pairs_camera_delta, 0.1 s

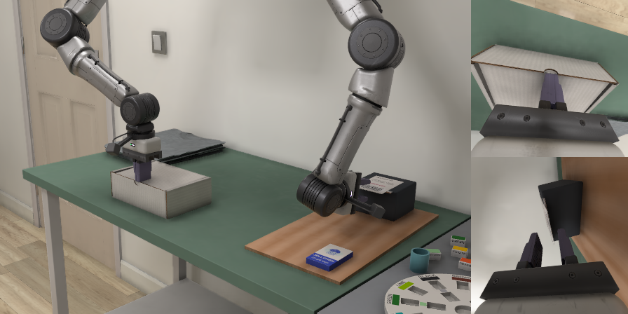R 291 76 1343, 66 -3 75, -13 98 15, 30. L -236 47 1463, 0 96 29, -73 -20 65, 0. Base. Camera 1339, 1 -96 -28

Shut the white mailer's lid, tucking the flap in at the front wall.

R: position x=+16 y=-1 z=+18 rotation rx=+0.1 ry=+0.0 rz=-0.1 | L: position x=-1 y=-22 z=+1 rotation rx=-0.4 ry=+0.0 rz=+0.3 | base forward=+0 left=+0 turn_left=+0.0
